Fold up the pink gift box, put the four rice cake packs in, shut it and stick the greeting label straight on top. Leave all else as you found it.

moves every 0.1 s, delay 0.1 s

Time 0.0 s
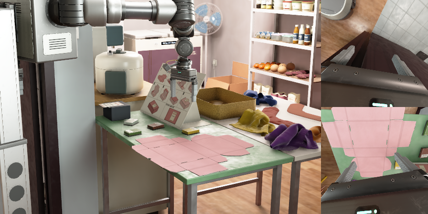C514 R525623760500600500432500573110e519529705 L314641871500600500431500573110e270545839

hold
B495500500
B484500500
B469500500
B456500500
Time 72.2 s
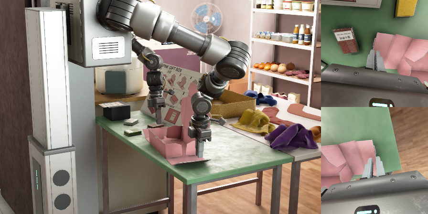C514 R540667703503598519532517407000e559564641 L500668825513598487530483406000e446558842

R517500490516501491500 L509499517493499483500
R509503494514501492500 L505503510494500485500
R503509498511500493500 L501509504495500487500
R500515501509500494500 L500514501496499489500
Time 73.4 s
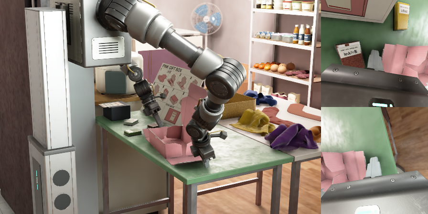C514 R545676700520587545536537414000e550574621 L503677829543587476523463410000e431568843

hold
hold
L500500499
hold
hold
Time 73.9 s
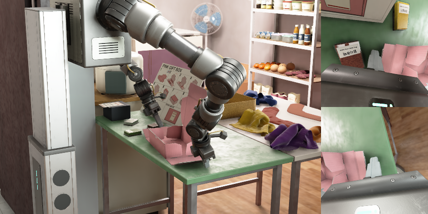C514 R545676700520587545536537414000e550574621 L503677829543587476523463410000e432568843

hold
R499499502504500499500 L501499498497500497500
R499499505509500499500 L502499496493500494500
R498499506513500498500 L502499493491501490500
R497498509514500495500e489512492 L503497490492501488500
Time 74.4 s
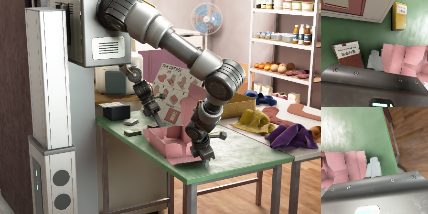C514 R545675701520584550536541416000e548575619 L503676828547584472521459411000e430569842

R496496510511501491500 L504495489497499487500
R496493512507503488500 L504492488502497487500
R496488513503503489500 L504485487504496489500
R494480516501503492510 L505477484503497492510
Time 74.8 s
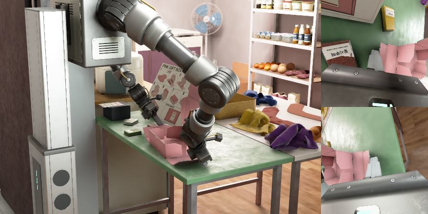C514 R544674705530573562540549423000e543581617 L505674824561573469514451414000e423573842

R494470520501502495509 L507468482502498496509e492483510
R493464524501500498521 L509464477501500499521
R492466529 L511466471
R490473534500500500533 L512473467499500500533
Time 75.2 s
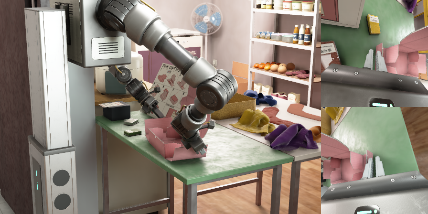C514 R541661714537569562542547422008e545582621 L508660815567570473513454412013e419566846

R489482538e506504531 L513482464
R489491537500500500528e504506534 L513492464500500500520
R490501535 L513501465
R491508532500500500506 L513508468500500500506
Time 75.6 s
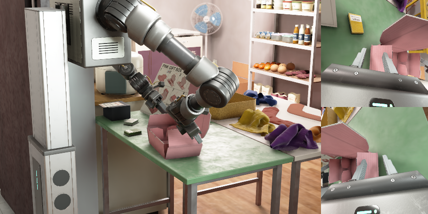C514 R537654728538569562542547422054e546583631 L512654802567569473513453413054e422567845

R492514526498500500500 L510514474502500500500
R493517519495501499497 L506517481505499502497
R495515513489503497500 L503515487510497504500
R495511509484505496493 L501511490514495506493
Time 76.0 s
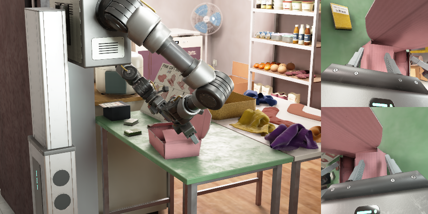C514 R534659739538571560542544421060e543588643 L517659791566571476514456411060e429573840

R496508507483505495500 L501509491516495506500
R496508506484505495494 L500509492516495506494
R498510503486505496500 L499510495514495505500
R499511499488504497494 L499512497511496505493
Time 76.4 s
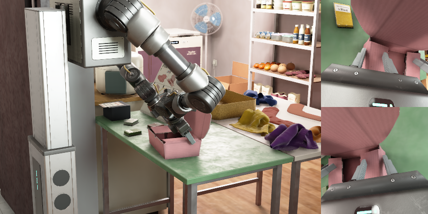C514 R532663742548579537537520409047e535597655 L517663787561579499524480405047e438578834

R500512498490503497500 L498513500509497504500
R499512498493502498500 L498514499506498503500
R500509499 L499511500503499502500
R500505500499500500500
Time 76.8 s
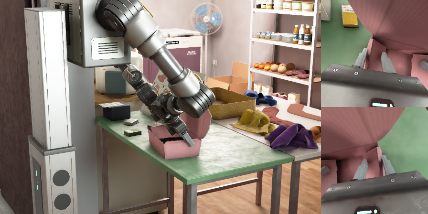C514 R531667741553581525533507406042e530600659 L516667787557581512529493405041e442581831

L500501500
hold
hold
R501504498499500500490 L499504502501500501490
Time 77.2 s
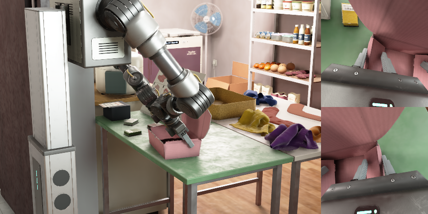C514 R531667741553581524533506406041e530600659 L516667787557581512530493405041e442581831

R502507496498501500490 L499507504502500501490e504499498
R503508494498501500481 L498508506503499501490
R502509494497501500490 L498508506502499501490
R502511494496500499490 L498510507503499502490
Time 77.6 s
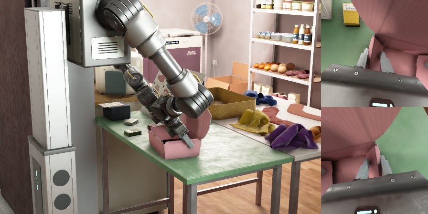C514 R532668740554581522532505405031e529600659 L516668788557581514530496405034e443581830

R503512493496500499490 L497511507503499502490
R503514493496500500490 L497513508503499502490
R503514493496500501490 L497514508503499503490
R503515493497499501490 L497514508502499503490
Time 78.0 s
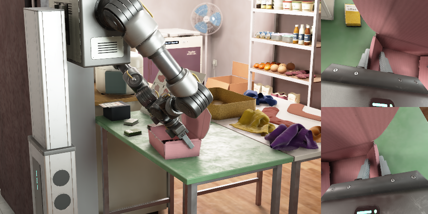C514 R532669739555581520531502405026e529600660 L516669789557581516531497405028e443581830

R503516494497499501490 L498515507502499503490
R503518494496499501490 L498517507502499503490
R503521495496499502490 L498520506503499503490
R503524495496499502490 L498523506502499503490
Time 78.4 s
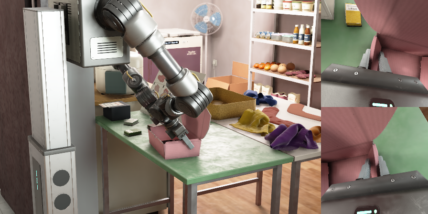C514 R532669739556580520531503405022e530600661 L516670790557581516531497405023e443582829

R503527496496499502490 L498526506502500503490
R503527496496499502490 L498527505502500504490
R503525497 L498526505
R503523496496499502490 L498524506502499504490
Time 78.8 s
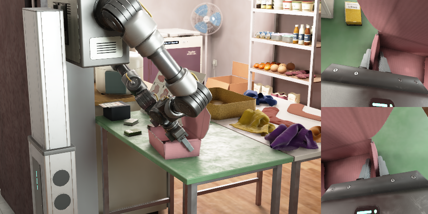C514 R532672739556580520531503405023e529600662 L516672790558580516531497405023e444582829

R504523495495499502490 L498524506502499504490
R504523495495499502490 L498523506502499504490
R504522495496499502490 L498523506
hold
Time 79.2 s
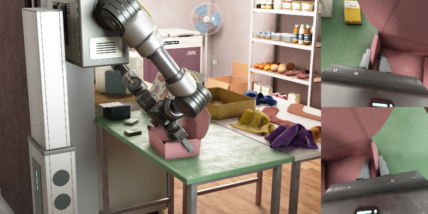C514 R532672739556580520530503405023e529600662 L516672789557580516531497405024e443583828

R504522495496498501500
R504521496
hold
L499520505503501502490
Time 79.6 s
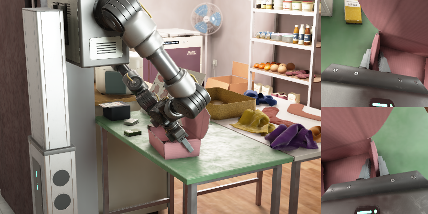C514 R532673739555581519529502404021e528601661 L515673790556581516532497405022e444583828

R504520496498498500490
R504519497
hold
R504518498499497499490 L500518504502501500490
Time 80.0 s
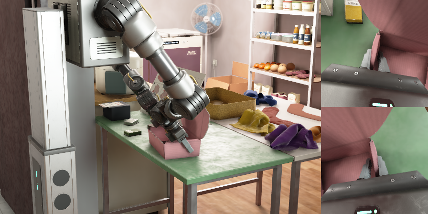C514 R532673738554582517529501404018e527602661 L515673790554582517532498405019e444583828

L500518503
hold
L500517502502501499500
R503517499499497498493 L500517502
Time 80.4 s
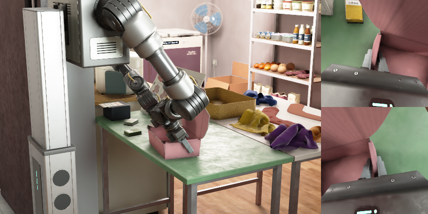C514 R532674738553583517529501404015e526602660 L515673790554583517532499405015e444583828

L500517502502501499492
R503516500
L501516500502501498497
hold
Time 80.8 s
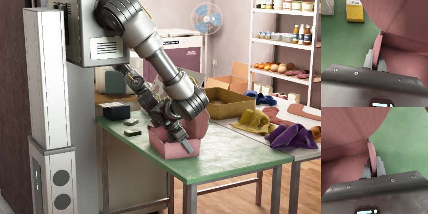C514 R532674738553583516529500404011e526603660 L515674791553583517532499405010e444583828

hold
hold
hold
hold
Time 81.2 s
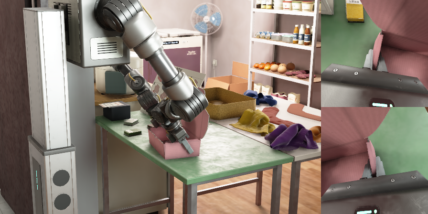C514 R532674737552584515528500404010e525603659 L515674791552584518532500405010e444583828

hold
hold
R503510502502497496496 L502511499
R503507502502497496509 L502507499
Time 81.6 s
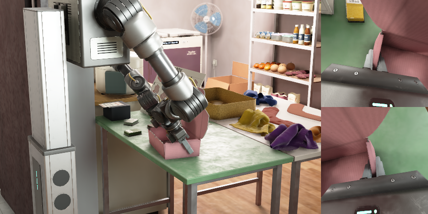C514 R532675737552584515528500404009e525603659 L515674791552584518532500405010e444583828

R503502502 L502502499501502496500
R503497502501498496490 L502497499
R503494501501498496497 L502494499
R503493501 L502494499501502496500
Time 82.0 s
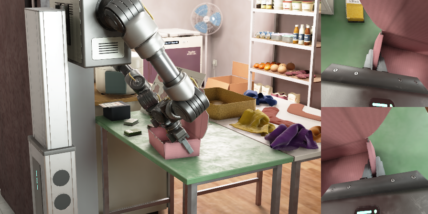C514 R532674737552584515529499404009e526603659 L515674791552584517532500405010e443583828

L502496499
R500499501501500499500
L501500499
hold
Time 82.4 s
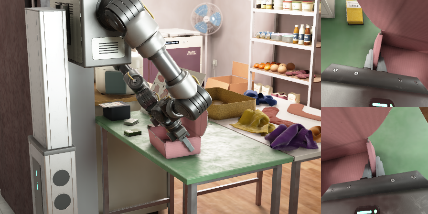C514 R533672737555582517530500405009e528602659 L515672791555582517530500405009e443582829

hold
hold
hold
R502500500500497501500 L500500496500498500500
R505500499500495501500 L499500494500496500500
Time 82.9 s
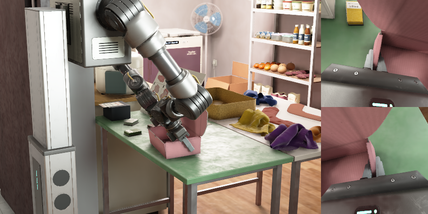C514 R533672737555582517530500405009e528601659 L515672791555582517530500405009e443582829

R509501498500492501500 L498500490500493500500
R512501497501490500500 L497501487500491500500
R513500497501490500500 L497500486500490500500
R511500498500491501500 L497500488500491500500
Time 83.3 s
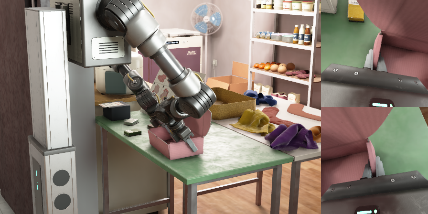C514 R537672736553582522539499408009e532598656 L514672788553582523539500408009e444585826

R507501499500494501500 L498501492499494500500
R503502500501497500500 L499502495
R501503501 L500503498
R500505501 L500506499500500500500
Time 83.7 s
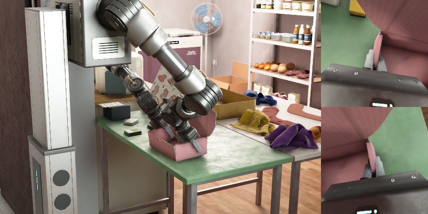C514 R540673735551582527547500412009e536596654 L513672785551582527547500412009e443589823

R500509501 L500510499
R500512501 L500513499
R499514500 L500514498
R498514500 L499514498
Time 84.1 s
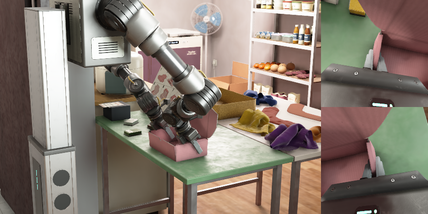C514 R541674736549583526547500412009e535596654 L513674785549583527548500412009e443589822

R498513500 L498513498
hold
L499512498
hold
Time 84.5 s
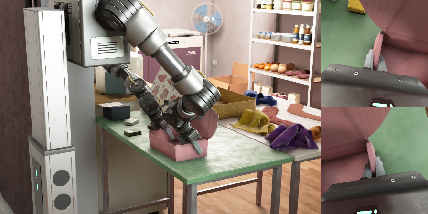C514 R541674736549583526547500412009e535597654 L513675785548584526548499412010e443590821

hold
hold
hold
hold
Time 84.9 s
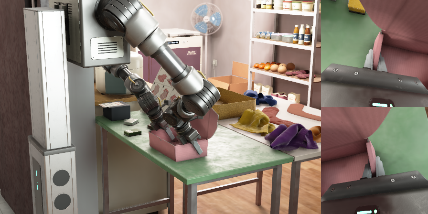C514 R541674736549583526547500412009e535597654 L513675785548584526548499412010e443591821

hold
hold
hold
hold
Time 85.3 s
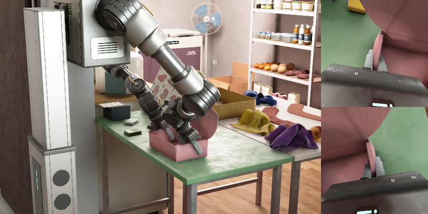C514 R541674736549583526547500412009e535597654 L513675785548584525548499412010e443591821

hold
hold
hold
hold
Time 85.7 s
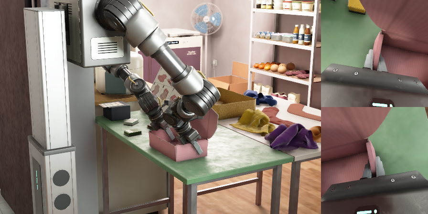C514 R541674736549583526547500412009e535597654 L513675785548584526548499412010e443591821

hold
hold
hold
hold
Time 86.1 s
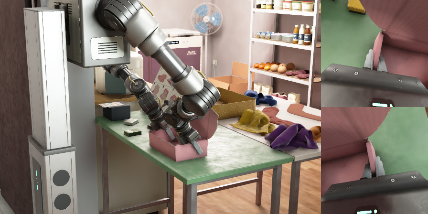C514 R541675736549583526547500412009e535597654 L513675785548584526548499412010e443591821

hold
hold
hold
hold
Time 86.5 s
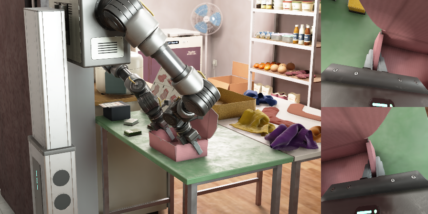C514 R541675736549583526547500412009e535597654 L513675785548584526548499412010e443591821

R498510500501499497511 L499509498503501497510
R498509500501499497523e502498503 L499508498503501497522
R498507499 L499506498
R498506499 L499505498
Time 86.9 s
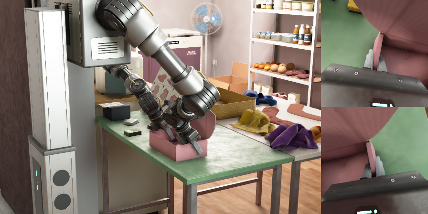C514 R541675736549583526547500412010e534597654 L513675785548584526548499412015e443591821

R499506498500500496500 L498506499505500498500
R500507497498501494500 L498506500507499499500
R500507497496501494500 L498507501507498499500
R500508497496501494500 L498508500507498499500
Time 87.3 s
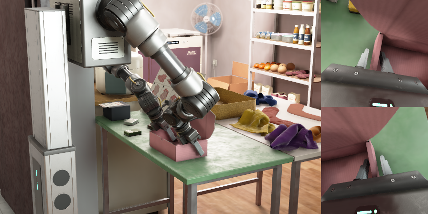C514 R541675735549584524546498411032e533598654 L513675785547584528548503412032e443591821

L498508499
hold
L499508498
hold
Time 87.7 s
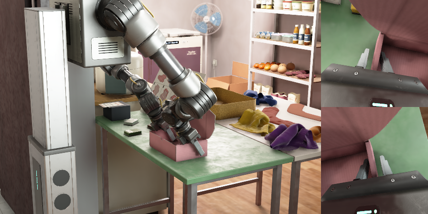C514 R541675735551584520546493412032e532599655 L513675786545584532549507413032e442593819

L499508498504499497500
hold
hold
R499507499
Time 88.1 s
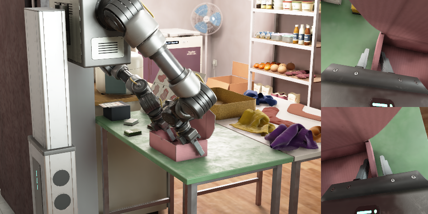C514 R541675735551584520546493411032e532599655 L513675786544584532549508413032e442593819

R499506500503500497504 L500506497501500495504
R498503501507499499500 L501503496497501494500
R498498502512496503511 L501498495492503492509
R498491503516494506500 L502491495486505489500
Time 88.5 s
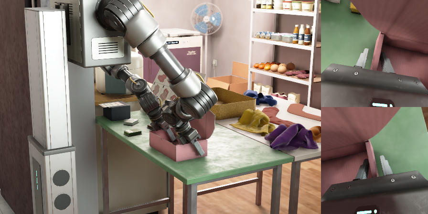C514 R541675735549584523546497411036e533599654 L513675785546584529549503413036e442592820

R499483501518493509505 L502482497483506489504
R498475501519493511500 L501473499482507490500
R497469496517493513500 L496467500481507492500e477473530
R495463491514493514500 L491461501480506495500
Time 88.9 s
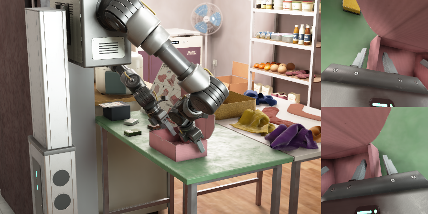C514 R540668736535582546552524418048e541592643 L513668784557582505541477412047e437583831

R495456487508491510500 L490467506485507498508
R495452484500487502500e522465480 L491482515492510501500
R497449483493478492500e528457494 L490496527499516503509
R499448482488468483500e531450504 L488502540506524502500
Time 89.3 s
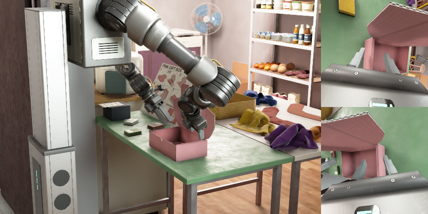C514 R538651731518579559559540429048e548580629 L509655786560578482530458414055e429572841

R501454483487461479496e528450509 L486504552511532500511
R503465486487460480500 L484503559514538498500
R509476491487460484494 L483503563515542496510
R519484498487460489500 L483503563515543493500
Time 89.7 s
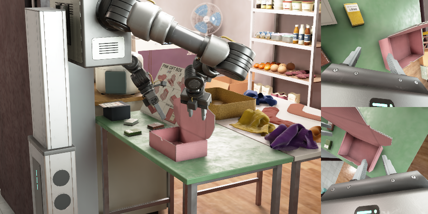C514 R537632724510584553593511465044e559561632 L504656806549582470490471405075e425560848

R528489505488460494500 L485503559513541492508
R534492510489460498500 L487503554511538492500
R531494511492466501500 L490502543509531493503
R524496509495475502500 L493502530506521495500
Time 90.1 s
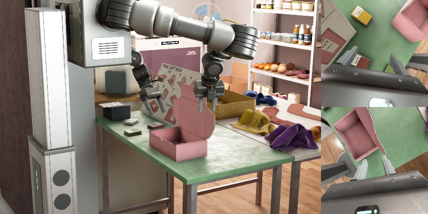C514 R550626726490592537596499528042e565545643 L497657834536584460431494428096e429552850

R515497505497485501497 L495501516503512497500
R506498502 L497500505502506498500
R500499500500499500500 L499500500
hold
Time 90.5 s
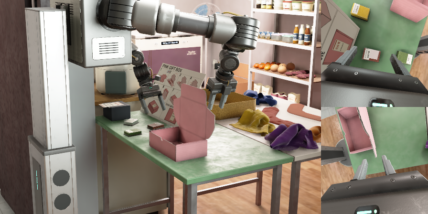C514 R555625728482593531589502545039e566542648 L495658840533585458420501440096e431551849

hold
hold
hold
hold
